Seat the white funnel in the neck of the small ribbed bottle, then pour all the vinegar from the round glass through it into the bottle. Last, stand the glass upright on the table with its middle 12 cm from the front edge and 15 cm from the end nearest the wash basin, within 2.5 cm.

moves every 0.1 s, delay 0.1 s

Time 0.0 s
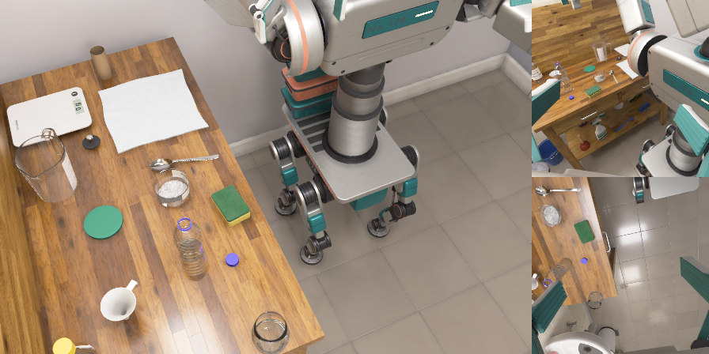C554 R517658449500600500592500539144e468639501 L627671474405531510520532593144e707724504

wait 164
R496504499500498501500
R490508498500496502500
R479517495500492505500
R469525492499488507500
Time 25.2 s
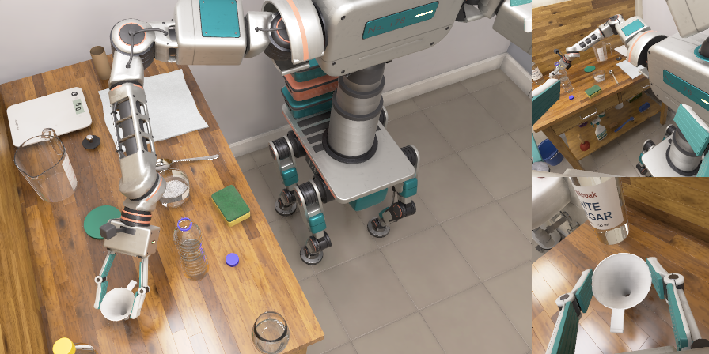C554 R420772365478559423404500528071e425705494 L627671474405531510520532593144e707724504

R500500500500500500495
hold
hold
hold
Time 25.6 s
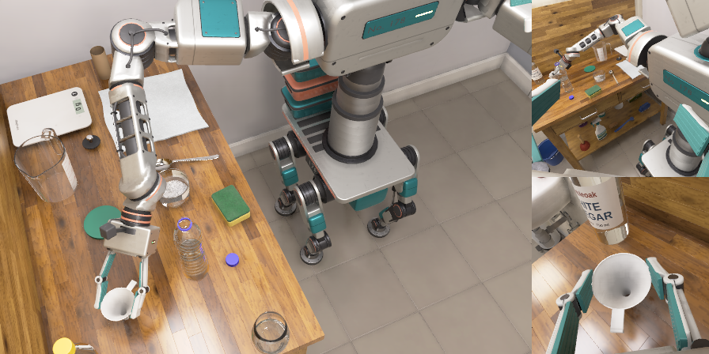C554 R420772365478559423404500528070e425705494 L627671474405531510520532593144e707724504

hold
hold
hold
hold
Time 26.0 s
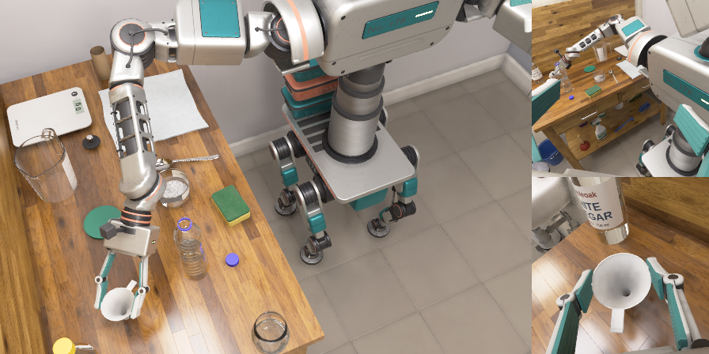C554 R420772365478559423404500528070e425705494 L627671474405531510520532593144e707724504

hold
hold
hold
hold
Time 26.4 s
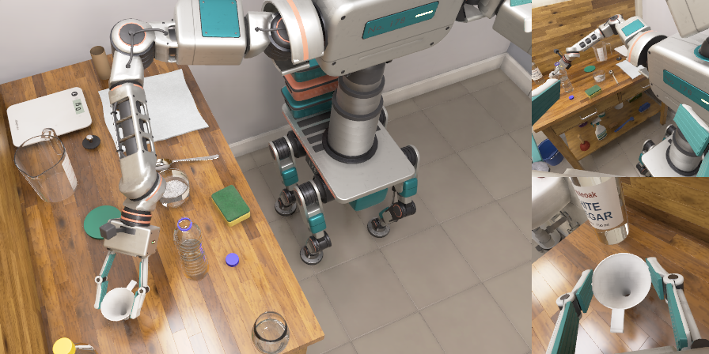C554 R420772365478559423404500528070e425705494 L627671474405531510520532593144e707724504

hold
hold
hold
hold
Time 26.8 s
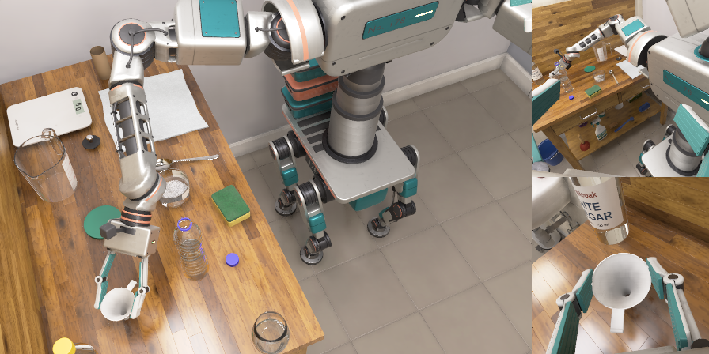C554 R420772365478559423404500528070e425705494 L627671474405531510520532593144e707724504

hold
hold
hold
hold
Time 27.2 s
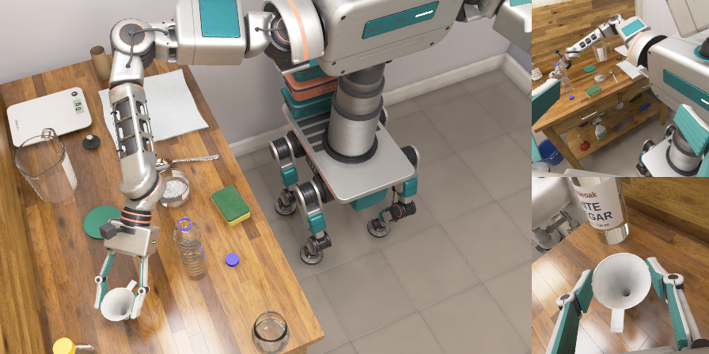C554 R420772365478559423404500528070e425705494 L627671474405531510520532593144e707724504

hold
hold
hold
hold
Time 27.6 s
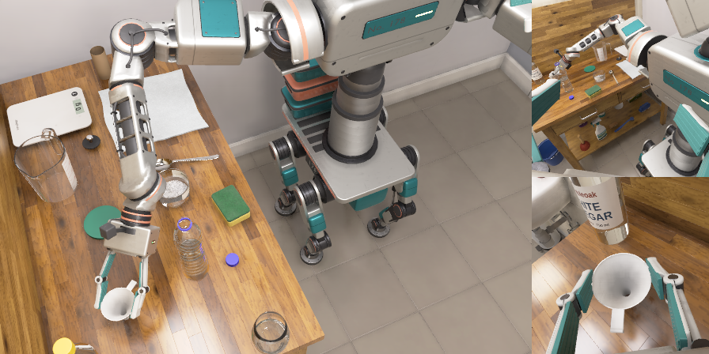C554 R420772365478559423404500528070e425705494 L627671474405531510520532593144e707724504

hold
hold
hold
hold
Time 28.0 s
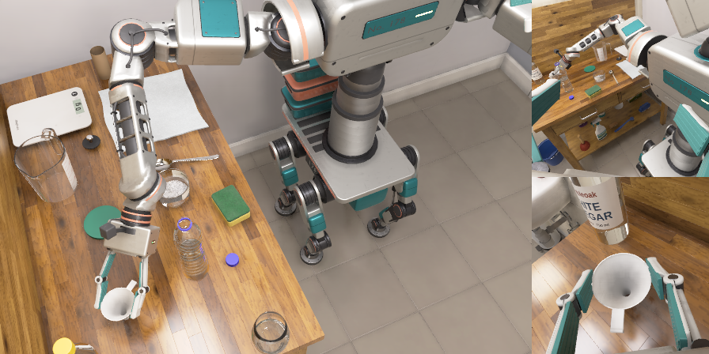C554 R420772365478559423404500528070e425705494 L627671474405531510520532593144e707724504

hold
hold
hold
hold
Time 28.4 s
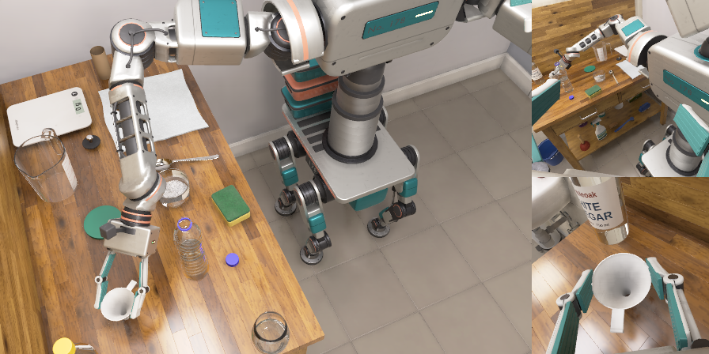C554 R420772365478559423404500528070e425705494 L627671474405531510520532593144e707724504

hold
hold
hold
hold
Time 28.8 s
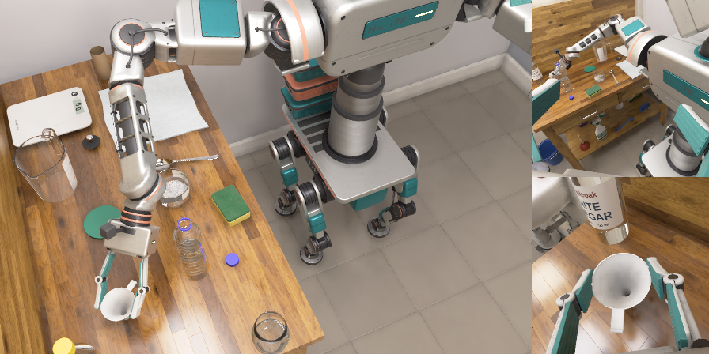C554 R420772365478559423404500528070e425705494 L627671474405531510520532593144e707724504

hold
hold
hold
hold
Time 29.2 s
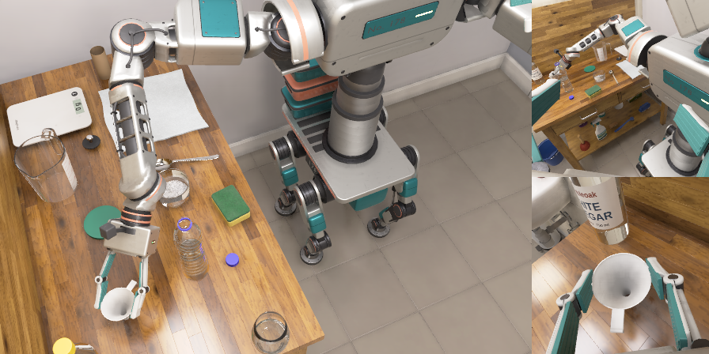C554 R420772365478559423404500528070e425705494 L627671474405531510520532593144e707724504

hold
hold
hold
hold
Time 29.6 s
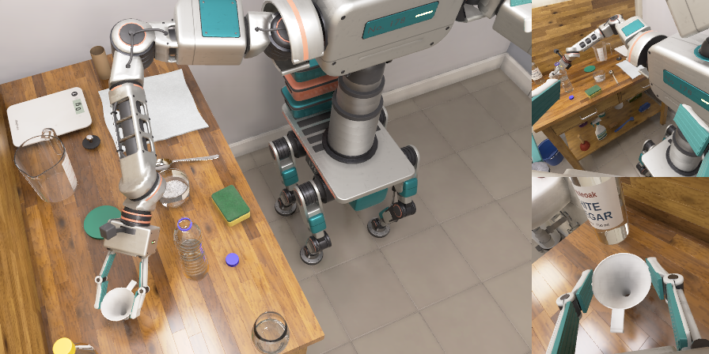C554 R420772365478559423404500528070e425705494 L627671474405531510520532593144e707724504

hold
hold
hold
hold
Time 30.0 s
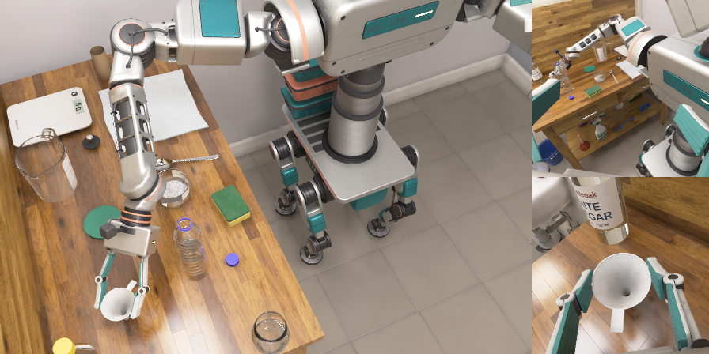C554 R420772365478559423404500528070e425705494 L627671474405531510520532593144e707724504

hold
hold
hold
hold
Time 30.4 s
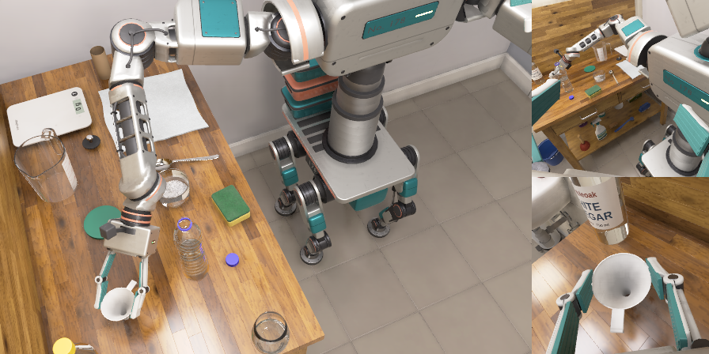C554 R420772365478559423404500528070e425705494 L627671474405531510520532593144e707724504

hold
hold
hold
hold
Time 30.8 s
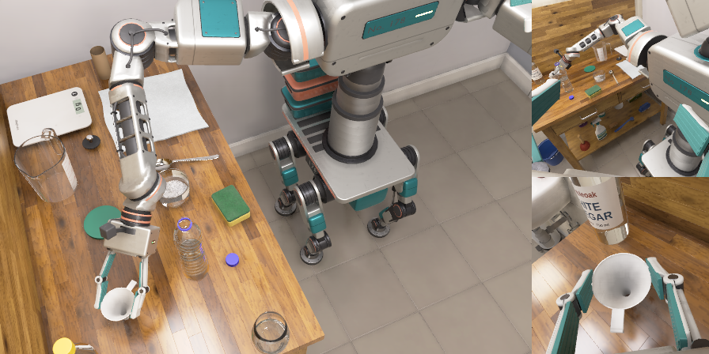C554 R420772365478559423404500528070e425705494 L627671474405531510520532593144e707724504

hold
hold
hold
hold
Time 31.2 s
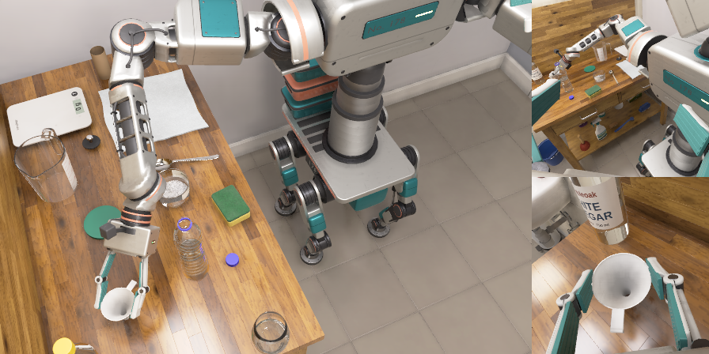C554 R420772365478559423404500528070e425705494 L627671474405531510520532593144e707724504

hold
hold
hold
hold
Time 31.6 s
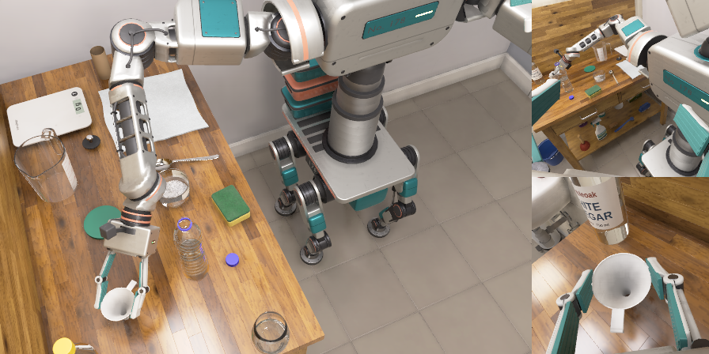C554 R420772365478559423404500528070e425705494 L627671474405531510520532593144e707724504

hold
hold
hold
hold
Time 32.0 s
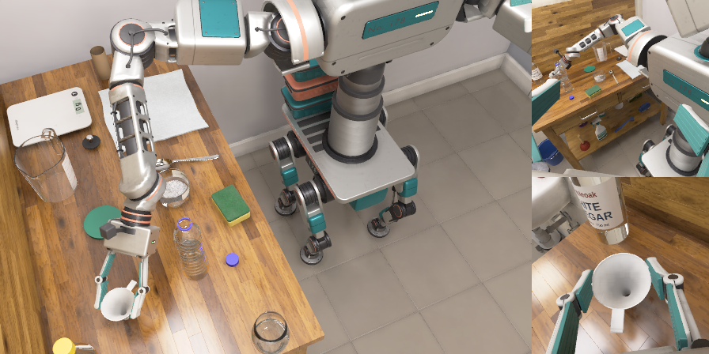C554 R420772365478559423404500528070e425705494 L627671474405531510520532593144e707724504

hold
hold
hold
hold
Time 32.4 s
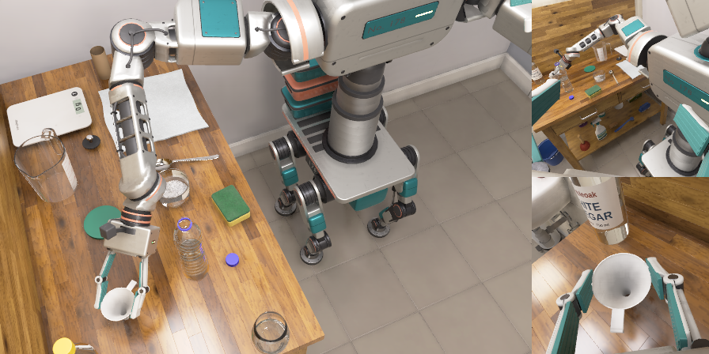C554 R420772365478559423404500528070e425705494 L627671474405531510520532593144e707724504

hold
hold
hold
hold
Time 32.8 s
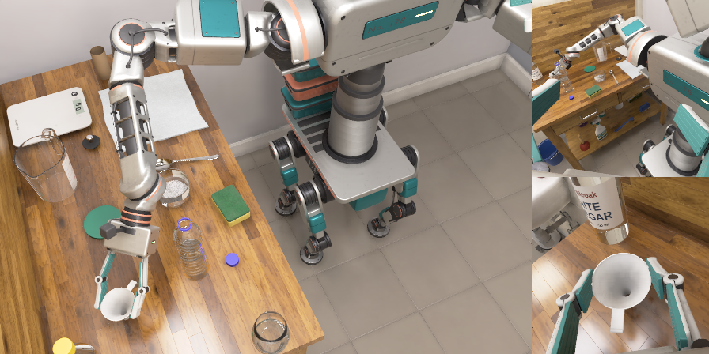C554 R420772365478559423404500528070e425705494 L627671474405531510520532593144e707724504

hold
hold
hold
hold
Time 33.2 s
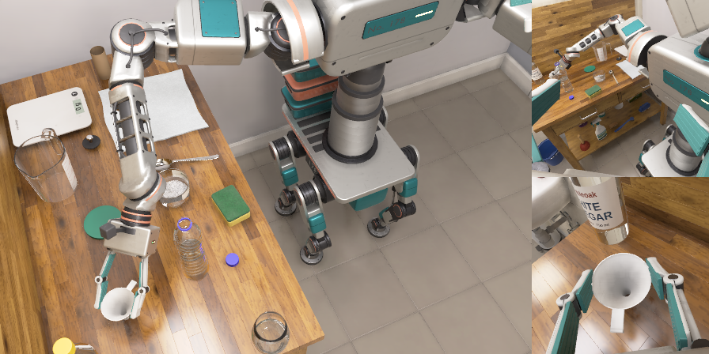C554 R420772365478559423404500528070e425705494 L627671474405531510520532593144e707724504

hold
hold
hold
hold
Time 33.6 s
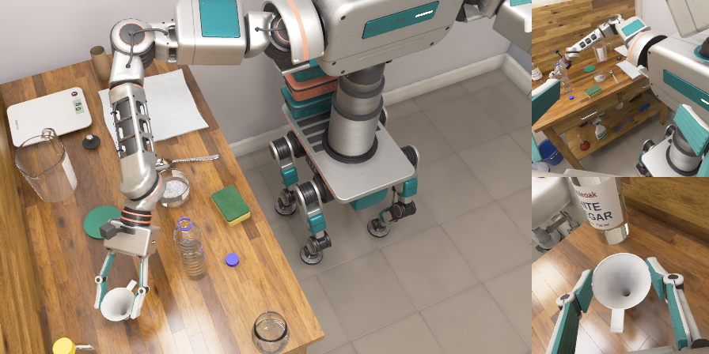C554 R420772365478559423404500528070e425705494 L627671474405531510520532593144e707724504

hold
hold
hold
hold
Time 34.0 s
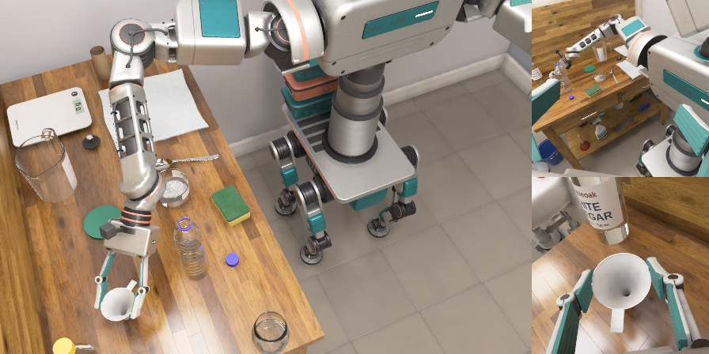C554 R420772365478559423404500528070e425705494 L627671474405531510520532593144e707724504

hold
hold
hold
hold
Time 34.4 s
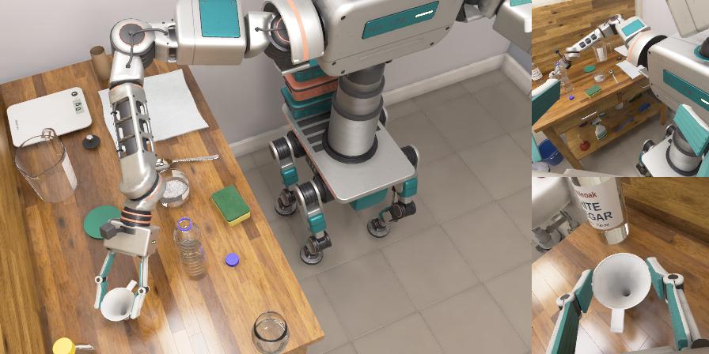C554 R420772365478559423404500528070e425705494 L627671474405531510520532593144e707724504

hold
hold
hold
hold
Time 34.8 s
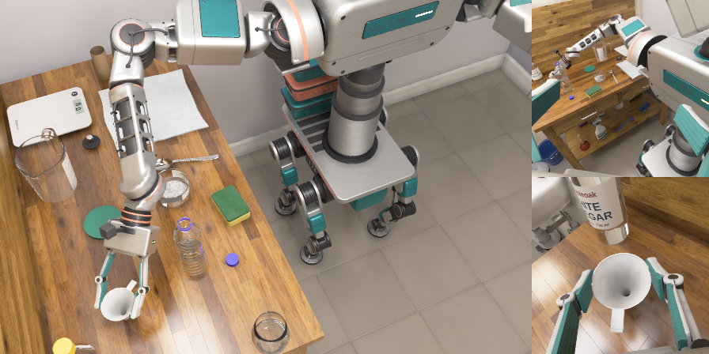C554 R420772365478559423404500528070e425705494 L627671474405531510520532593144e707724504

hold
hold
hold
hold
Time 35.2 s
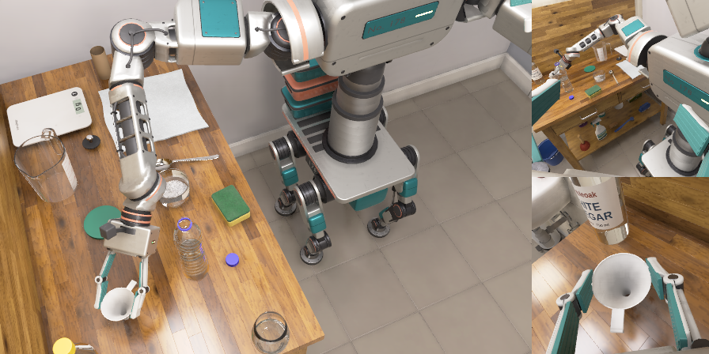C554 R420772365478559423404500528070e425705494 L627671474405531510520532593144e707724504

hold
hold
hold
hold
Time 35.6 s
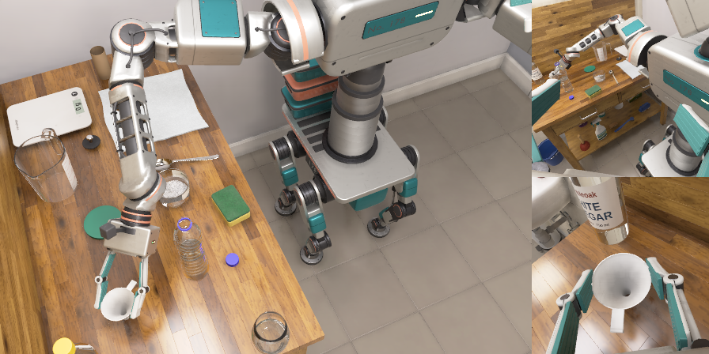C554 R420772365478559423404500528070e425705494 L627671474405531510520532593144e707724504

hold
hold
hold
hold
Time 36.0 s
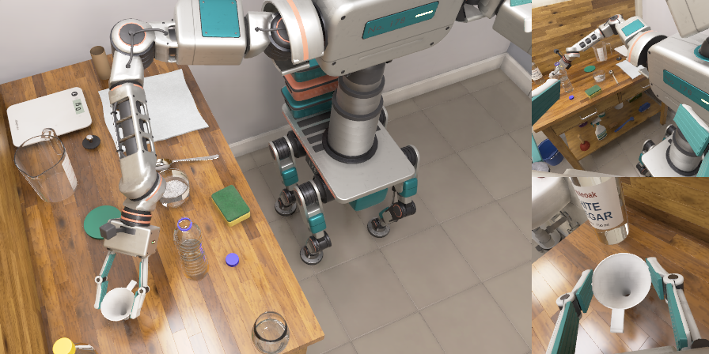C554 R420772365478559423404500528070e425705494 L627671474405531510520532593144e707724504

hold
hold
hold
hold
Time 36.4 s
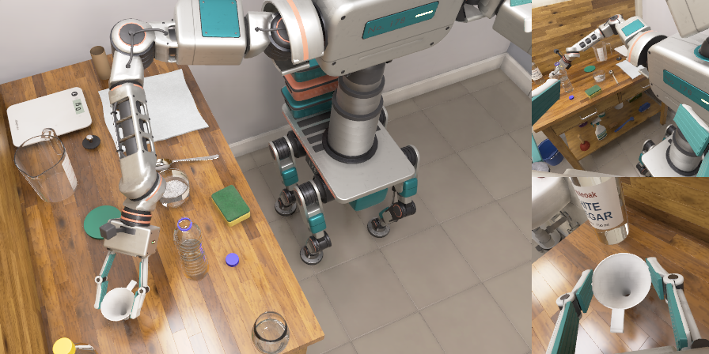C554 R420772365478559423404500528070e425705494 L627671474405531510520532593144e707724504

hold
hold
hold
hold
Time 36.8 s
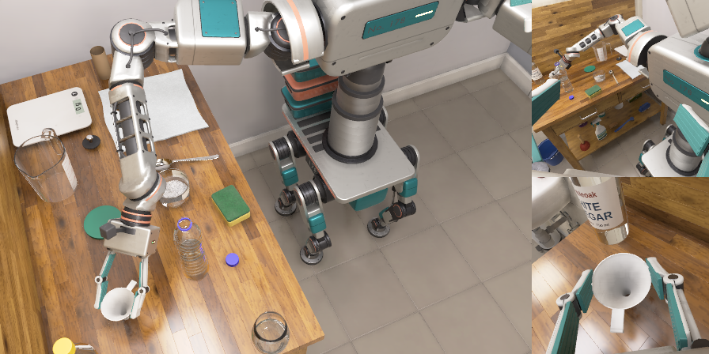C554 R420772365478559423404500528070e425705494 L627671474405531510520532593144e707724504

hold
hold
hold
hold
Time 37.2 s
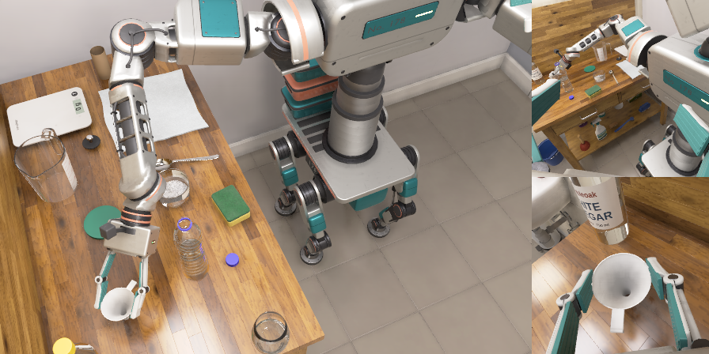C554 R420772365478559423404500528070e425705494 L627671474405531510520532593144e707724504

hold
hold
hold
hold
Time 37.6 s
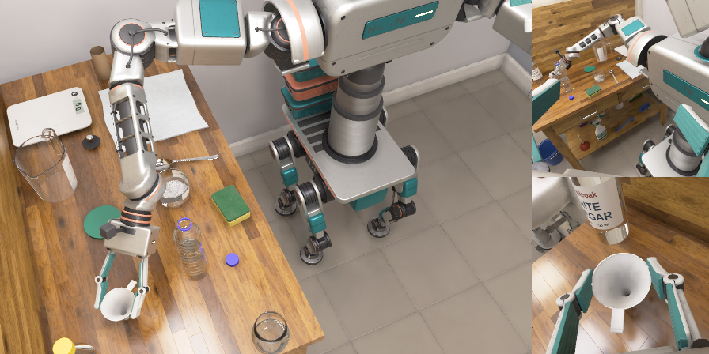C554 R420772365478559423404500528070e425705494 L627671474405531510520532593144e707724504

hold
hold
hold
hold
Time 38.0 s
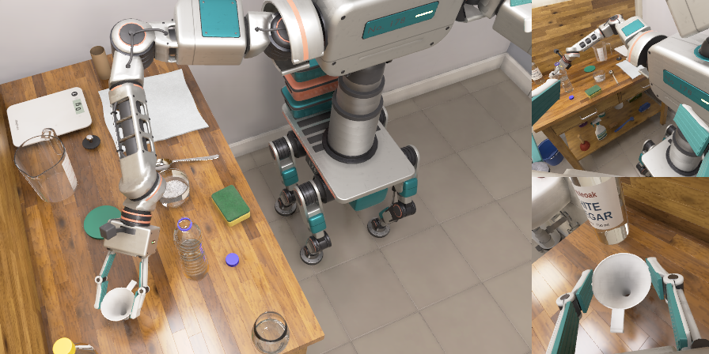C554 R420772365478559423404500528070e425705494 L627671474405531510520532593144e707724504

hold
hold
hold
hold
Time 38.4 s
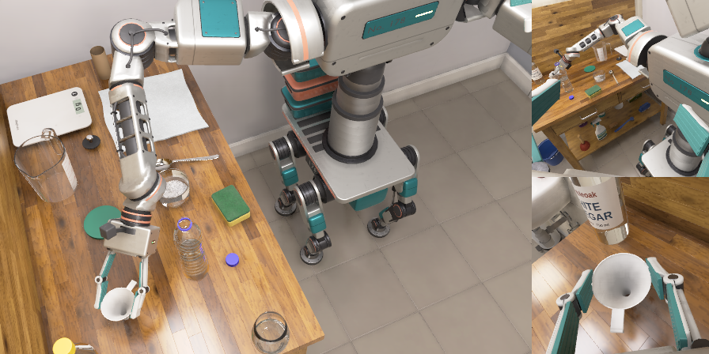C554 R420772365478559423404500528070e425705494 L627671474405531510520532593144e707724504

hold
hold
hold
R500495500
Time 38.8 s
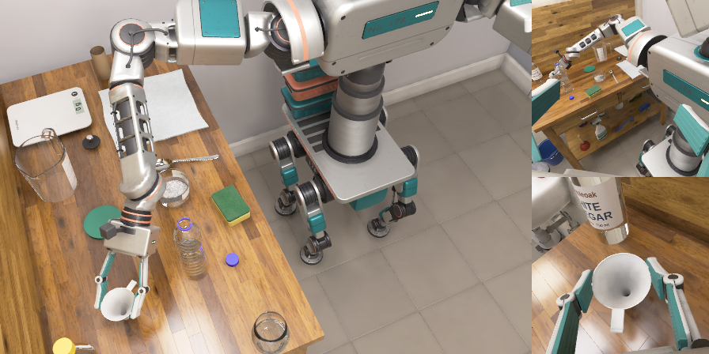C554 R420772365478559423404500528070e425705494 L627671474405531510520532593144e707724504

R500487500
R501473501
R503460503
R508448507500501500500
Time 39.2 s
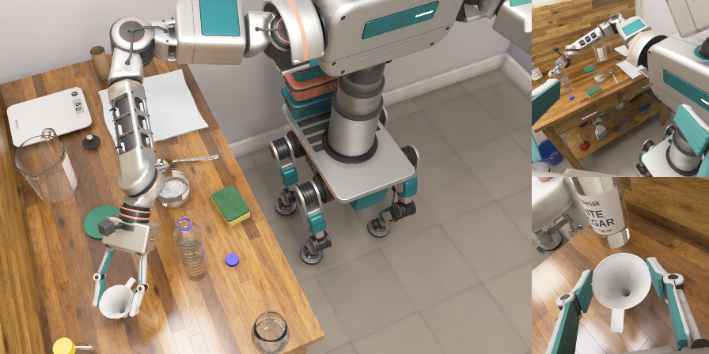C554 R420765365478559422404500528070e425703496 L627671474405531510520532593144e707724504

R514440510500502500500
R519436513500503500500e500485515
R522436516500504500500e500486514
R524436518500504500500
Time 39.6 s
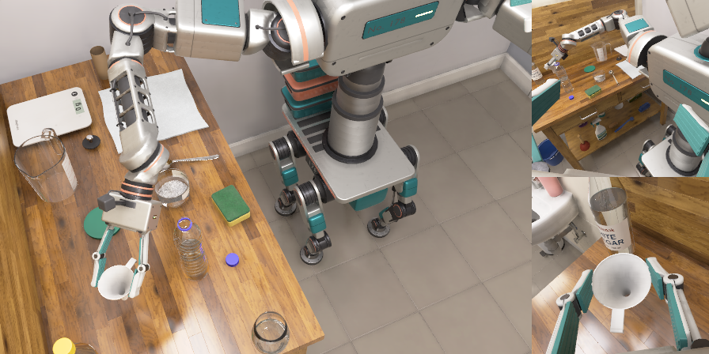C554 R426745369475559423405500531070e425698501 L627671474405531510520532593144e707724504

R526437520500504500500
R527438521501504500500
R528439521501504500500
R529440522500504500500
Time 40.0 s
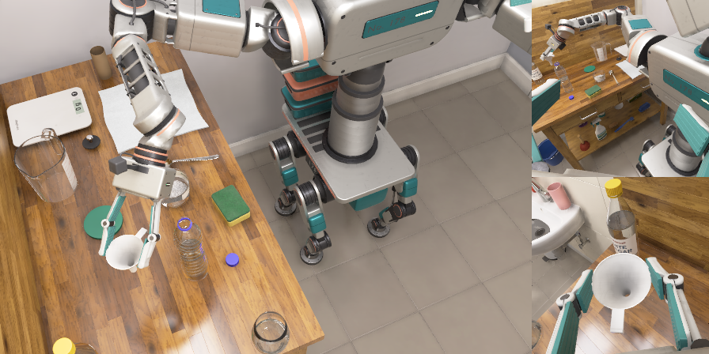C554 R434725375472559425406500535070e425692504 L627671474405531510520532593144e707724504

R532443524500504499500
R539452528500504499500
R544464532
R545482533500502500500
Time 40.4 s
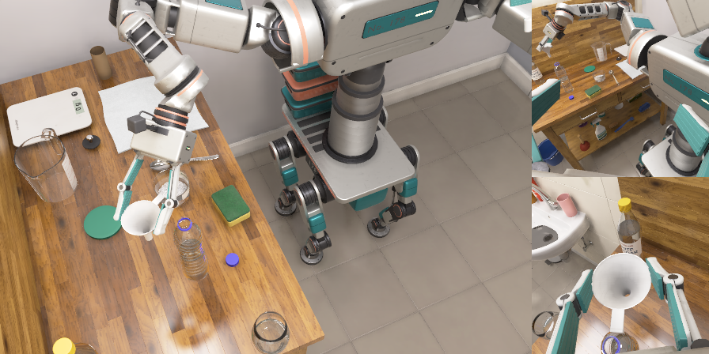C554 R446708384469559426408501539070e428685505 L627671474405531510520532593144e707724504

R542497531
R530509523
R518513513
R508511505
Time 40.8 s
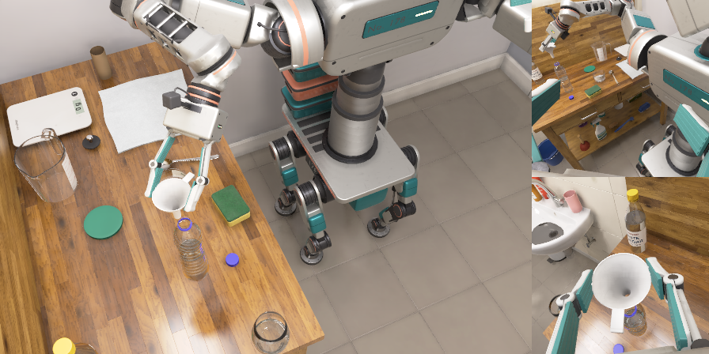C554 R457708392468559426408500540070e429682507 L628671474405531510520532593144e707724504

hold
hold
hold
hold
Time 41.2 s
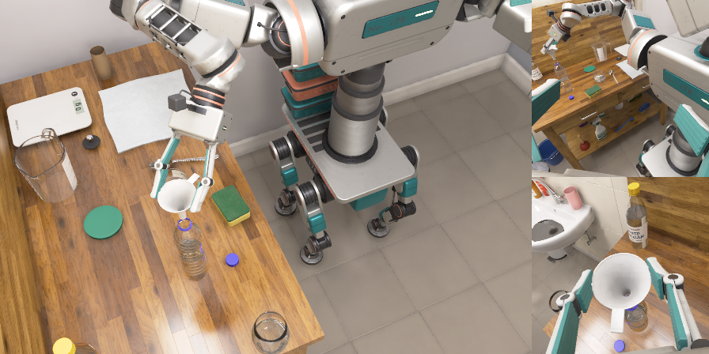C554 R458710392468559426408501540070e429682507 L627671474405531510520532593144e707724504

hold
hold
hold
hold
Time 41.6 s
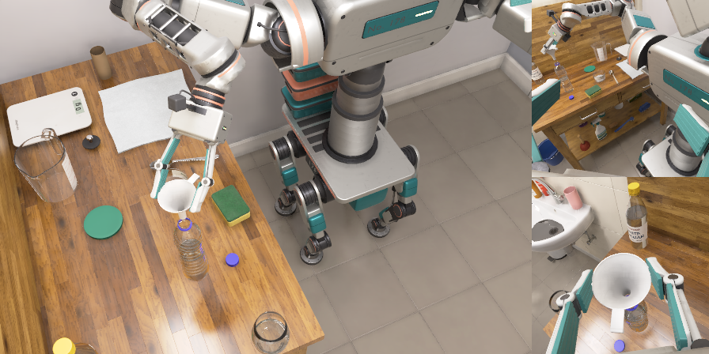C554 R458710392468559426408501540070e429682507 L627671474405531510520532593144e707724504

hold
hold
hold
hold
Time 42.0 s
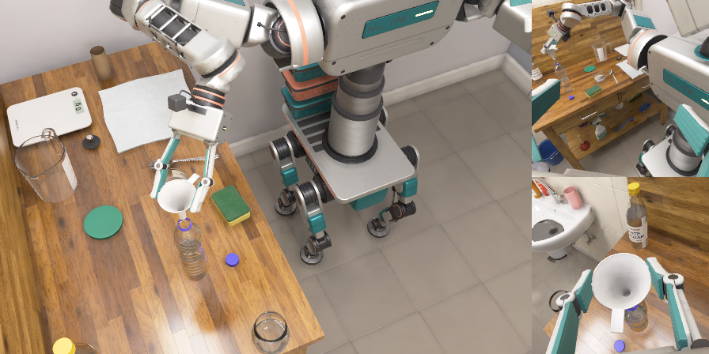C554 R458710392468559426408501540070e429682507 L627671474405531510520532593144e707724504

R500505500
R500511500
R500518500
R500522500
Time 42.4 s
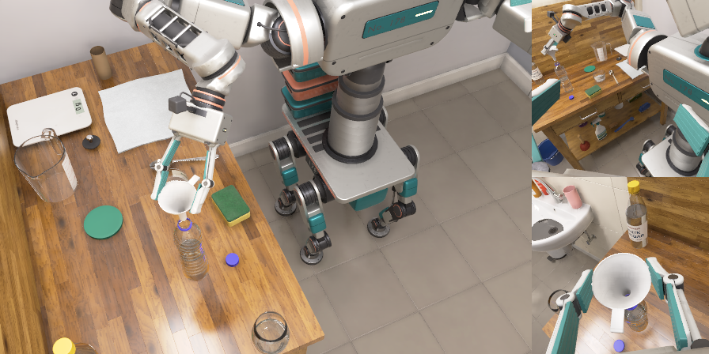C554 R458712392468559426408501540070e428683507 L627671474405531510520532593144e707724504

R500523500
R500521500
R500517500
R500513501
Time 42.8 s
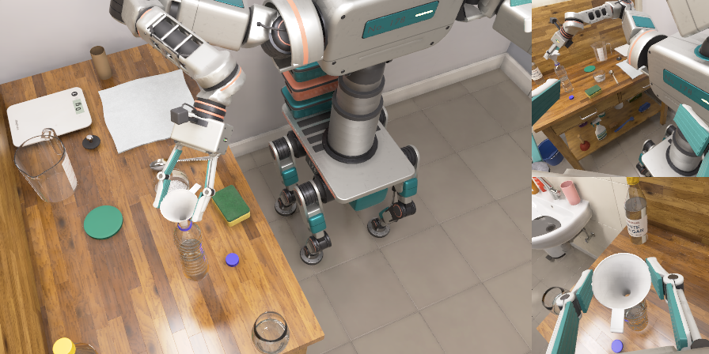C554 R458719392468559426408501540070e428685507 L627671474405531510520532593144e707724504

hold
R500504500
hold
hold
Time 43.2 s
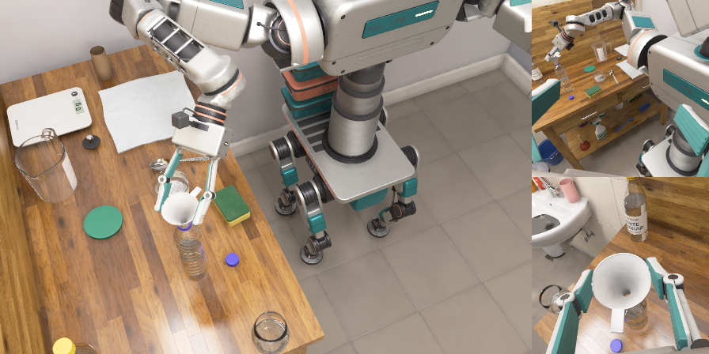C554 R458721392468559426408501540070e427685507 L627671474405531510520532593144e707724504

hold
hold
hold
hold
